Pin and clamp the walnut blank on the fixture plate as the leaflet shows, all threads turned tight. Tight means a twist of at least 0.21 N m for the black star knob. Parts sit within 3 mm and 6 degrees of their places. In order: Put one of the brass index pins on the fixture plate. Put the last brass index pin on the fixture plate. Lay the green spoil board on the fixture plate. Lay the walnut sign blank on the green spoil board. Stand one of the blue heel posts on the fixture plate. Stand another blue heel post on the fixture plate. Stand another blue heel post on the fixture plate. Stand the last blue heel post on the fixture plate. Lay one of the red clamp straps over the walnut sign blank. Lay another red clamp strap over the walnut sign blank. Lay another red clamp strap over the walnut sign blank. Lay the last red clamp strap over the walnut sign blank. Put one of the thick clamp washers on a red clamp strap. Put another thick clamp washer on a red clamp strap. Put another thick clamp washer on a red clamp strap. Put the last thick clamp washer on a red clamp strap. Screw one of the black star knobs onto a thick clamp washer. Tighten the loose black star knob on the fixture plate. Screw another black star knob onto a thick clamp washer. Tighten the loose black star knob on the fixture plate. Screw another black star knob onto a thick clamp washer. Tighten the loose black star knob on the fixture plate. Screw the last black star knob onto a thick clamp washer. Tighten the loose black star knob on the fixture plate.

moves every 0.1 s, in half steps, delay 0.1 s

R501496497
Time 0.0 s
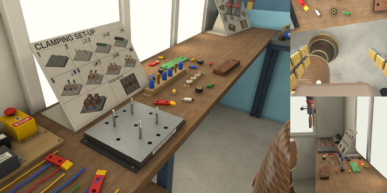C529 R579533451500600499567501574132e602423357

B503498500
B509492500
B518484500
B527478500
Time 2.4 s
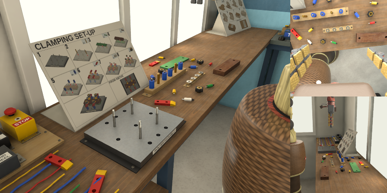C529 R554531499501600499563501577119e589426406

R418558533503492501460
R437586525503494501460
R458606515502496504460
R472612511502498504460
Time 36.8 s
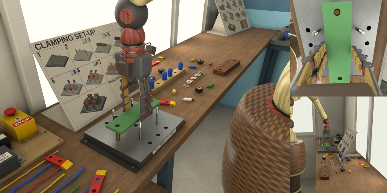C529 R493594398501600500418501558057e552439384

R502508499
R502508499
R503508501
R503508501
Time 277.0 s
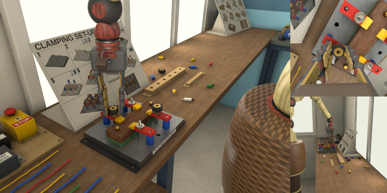C529 R476591397500600499600500496031e546442383

hold
R502496499500510500500
R502496499500516500500
R502496499500514500500
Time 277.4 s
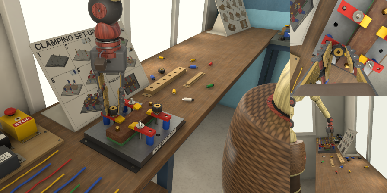C529 R476591397500600499600500492031e546442383

hold
hold
R502496499500502500512
hold
hold
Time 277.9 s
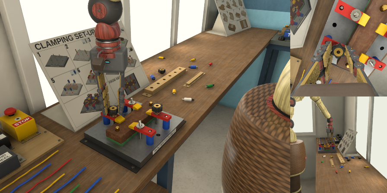C529 R476591397500600500599500486031e546442383

hold
hold
hold
hold
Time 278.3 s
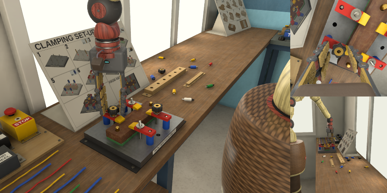C529 R476591397500600500599500486043e546442383

hold
R502492499
R503482501
R505466506500498500500
R511454519500494500497
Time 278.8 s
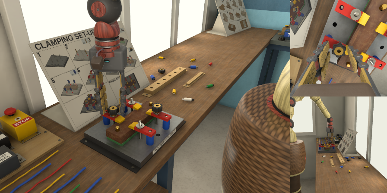C529 R476589397500600500599500486043e547441383

R522456552500484500500
R535470585500472500500
R544486610502458499500
R549494621502450499500
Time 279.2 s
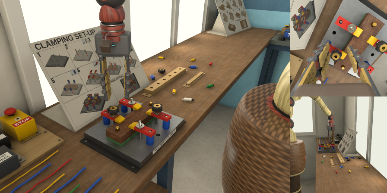C529 R480582407500600499600500497042e552438386

R552498622502444499500
R552498622504440498500
R553496623504436498500
R551496624504432498500
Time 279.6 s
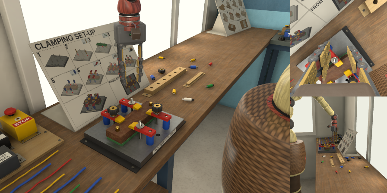C529 R489581433500600499593501536040e556438397

R549498625502430499500
R547498626502430499500
R543498626504430498500
R539498627504430500500
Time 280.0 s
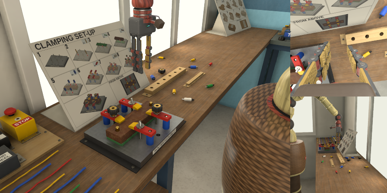C529 R500581463500600498559501581040e559442412

R533496628504430498500
R525496631502432499500
R509498630502434499500
R490498630502436499500
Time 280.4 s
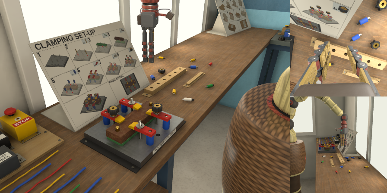C529 R505581490500600498513502599040e558450427

R461500621504442498500
R438506608504448500500
R429530590503456501500
R435554570503466501500
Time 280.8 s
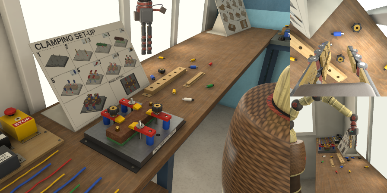C529 R498582513501600499476501597040e552461439

R456566542503478501500
R476560520
R493538503503496503500
R498518496
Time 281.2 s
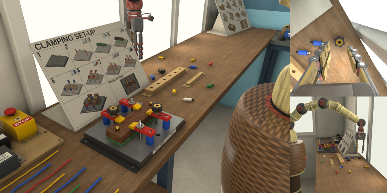C529 R488596524501600499459502591040e545478449

R498504496503500501500
hold
R499500498
hold
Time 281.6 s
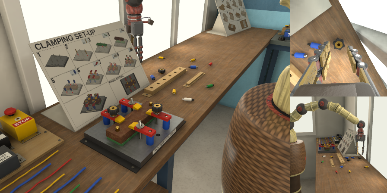C529 R488598524500600500459500591040e544478449

hold
hold
R500496496
R500496496
hold
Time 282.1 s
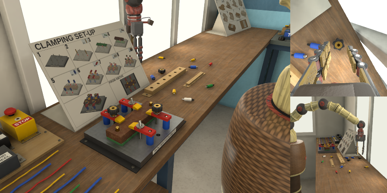C529 R487598523500600500459500591040e544478449

hold
R501500497
R501506497
R501520497
R501534497
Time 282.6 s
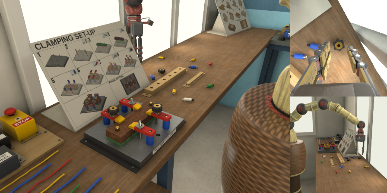C529 R487599523500600500459500591040e544479449

R501540497
R501536497
R502520499
R503508497
